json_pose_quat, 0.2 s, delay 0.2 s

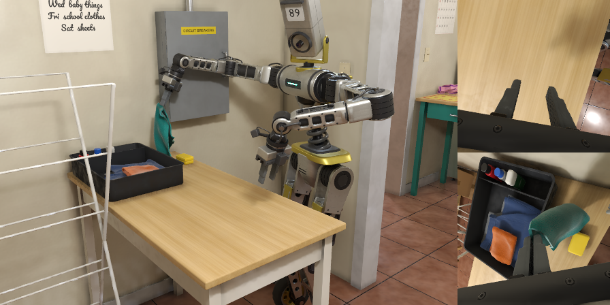R 549 -406 294, 45 0 -89, -62 -72 -31, 2. L 384 309 142, 9 -30 -95, -95 -31 0, 40. Base. Camera 1020 1529 631, -36 -89 -28, -92 38 -1
{"right": {"position": [0.549, -0.406, 0.294], "rotation": [0.084, -0.903, 0.362, -0.216], "gripper": 0.002}, "left": {"position": [0.384, 0.309, 0.142], "rotation": [0.094, 0.798, -0.582, 0.125], "gripper": 0.040}, "base": [0.000, 0.000, 0.000]}

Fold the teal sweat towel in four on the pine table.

{"right": {"position": [0.547, -0.396, 0.354], "rotation": [0.053, -0.947, 0.223, -0.226], "gripper": 0.000}}
